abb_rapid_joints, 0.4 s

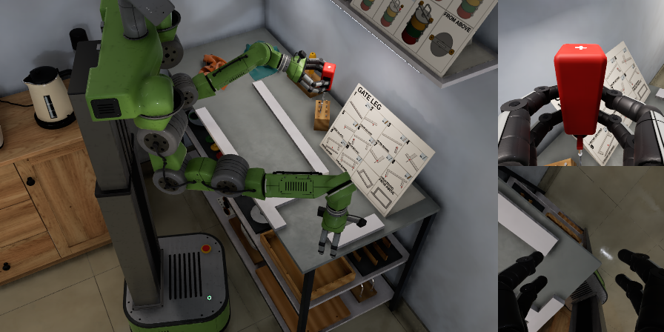R joints 18 4 80 17 44 -122 142, 557 -345 154, 4 2 -100, -47 -88 -4, 94, tips 18 -55 147, 18 55 147, -18 55 147, -18 -55 146. L joints 13 -42 96 58 56 -59 50, 641 203 343, 90 -29 -31, -38 -88 -28, 34, tips 19 24 144, 18 -26 145, -18 -26 144, -18 25 145. Torso joints 730. Base. Camera 205 -1225 1463, 7 68 -73, 99 -11 -1
T_ROB_R: MoveAbsJ [18.1,3.6,80.4,16.5,44.1,-122.2,142.4], vmax, fine, tool0;
T_ROB_R: g_MoveTo 94.4;
T_ROB_R: Set_thumb [18.2,-55.3,146.7];
T_ROB_R: Set_index [18.4,55.1,146.7];
T_ROB_R: Set_middle [-18.4,55.2,146.7];
T_ROB_R: Set_ring [-18.4,-55.4,146.5];
T_ROB_L: MoveAbsJ [13.5,-42.5,96.4,58.0,55.8,-58.9,50.1], vmax, fine, tool0;
T_ROB_L: g_MoveTo 34.3;
T_ROB_L: Set_thumb [18.6,24.2,144.4];
T_ROB_L: Set_index [18.4,-26.1,144.7];
T_ROB_L: Set_middle [-18.4,-25.5,144.5];
T_ROB_L: Set_ring [-18.4,24.8,144.7];
Set_torso [729.6];
Set_base [0.0,0.0,0.0];

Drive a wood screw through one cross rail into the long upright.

T_ROB_R: MoveAbsJ [18.2,3.6,80.3,16.6,44.0,-122.1,142.2], vmax, fine, tool0;
T_ROB_R: Set_thumb [18.0,-55.1,146.6];
T_ROB_R: Set_index [18.4,55.4,146.7];
T_ROB_R: Set_middle [-18.4,55.6,146.7];
T_ROB_R: Set_ring [-18.4,-55.7,146.4];
T_ROB_L: MoveAbsJ [13.5,-42.2,96.4,57.9,56.0,-59.5,50.6], vmax, fine, tool0;
T_ROB_L: g_MoveTo 19.3;
T_ROB_L: Set_thumb [18.6,-20.0,118.3];
T_ROB_L: Set_index [18.4,33.5,95.9];
T_ROB_L: Set_middle [-18.4,33.0,94.8];
T_ROB_L: Set_ring [-18.4,-33.5,98.7];
Set_base [0.1,0.1,0.0];
